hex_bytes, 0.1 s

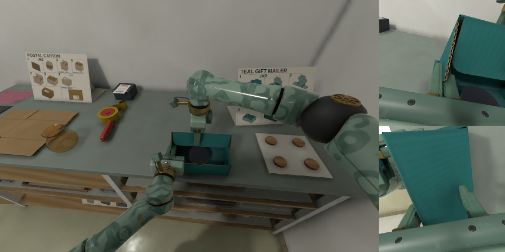R 30 401 373, 0 100 1, 7 -1 100, 61. L -65 445 363, 10 8 99, 100 1 -10, 2. Base. Head 5 43. Camera 1390, 0 69 73, 100 0 0

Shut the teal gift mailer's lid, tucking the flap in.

8007F980280080080073B800800800800800800FFF800800800800800
